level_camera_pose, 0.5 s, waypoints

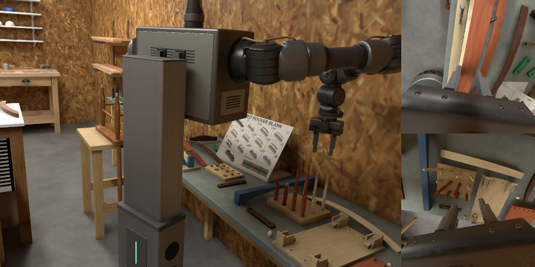R 477 384 1218, 1 100 0, 82 0 -57, 48. L -137 498 1870, 6 99 15, 87 -12 47, 31. Base. Camera 667, 1 27 96, 100 -5 0
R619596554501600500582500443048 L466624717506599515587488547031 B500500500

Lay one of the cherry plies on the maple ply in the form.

R619596554501600500582499442048 L466629717506599514587488547000 B500500501
